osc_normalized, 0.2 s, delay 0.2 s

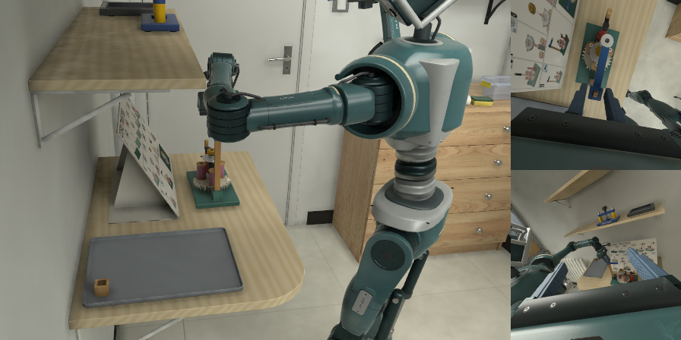R 355 -270 572, 27 96 -7, 95 -28 -12, 110. L 485 197 232, 20 -19 -96, -66 -75 1, 31. Base. Camera -305 1224 729, 49 -76 -43, -83 -56 4

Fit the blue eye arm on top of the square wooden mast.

[0.000, 0.000, 0.000, 0.000, 0.000, 0.000, -1.00, -0.157, 0.007, 0.094, 0.005, 0.003, 0.000, -0.25, 0.000, 0.000, 0.000]
